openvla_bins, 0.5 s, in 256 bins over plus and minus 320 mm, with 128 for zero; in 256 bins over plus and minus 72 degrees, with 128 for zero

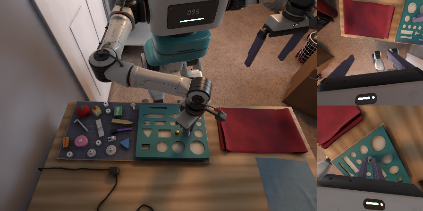R 117 102 716, 0 56 83, -68 61 -41, 18. L 394 -170 660, 0 56 83, -97 19 -13, 128. Camera 702, 0 -56 -83

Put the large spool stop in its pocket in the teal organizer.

102 128 117 128 128 128 47 128 128 128 128 128 128 255
